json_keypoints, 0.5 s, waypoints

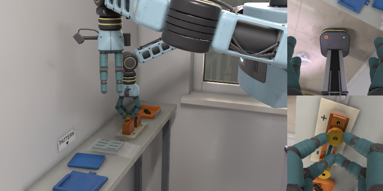R 421 -490 83, 0 0 -100, 99 -12 0, 17, tips 18 -16 130, 19 17 131, -19 5 126, -19 -5 126. L 485 1 360, 0 0 -100, 0 -100 0, 112, tips 19 66 131, 19 -66 131, -19 -66 131, -19 66 131. Base. Camera 478 938 618, -8 -95 -30, -100 8 1
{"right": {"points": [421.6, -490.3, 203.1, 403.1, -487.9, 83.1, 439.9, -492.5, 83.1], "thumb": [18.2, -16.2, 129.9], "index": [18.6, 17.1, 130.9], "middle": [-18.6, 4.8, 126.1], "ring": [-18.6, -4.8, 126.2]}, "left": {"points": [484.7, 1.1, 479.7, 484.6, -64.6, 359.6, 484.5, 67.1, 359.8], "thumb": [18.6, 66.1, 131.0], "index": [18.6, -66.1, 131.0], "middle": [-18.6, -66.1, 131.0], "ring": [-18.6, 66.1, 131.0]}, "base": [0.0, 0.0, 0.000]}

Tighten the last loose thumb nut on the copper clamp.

{"right": {"points": [411.7, -485.6, 203.7, 403.2, -477.7, 83.7, 419.8, -492.9, 83.7], "thumb": [18.6, 13.3, 114.1], "index": [18.6, -25.0, 101.5], "middle": [-18.6, -22.3, 105.7], "ring": [-18.6, 22.3, 105.9]}, "left": {"points": [484.4, 0.9, 479.7, 484.4, -65.0, 359.7, 484.4, 66.7, 359.7]}, "base": [-0.3, -0.2, 0.000]}
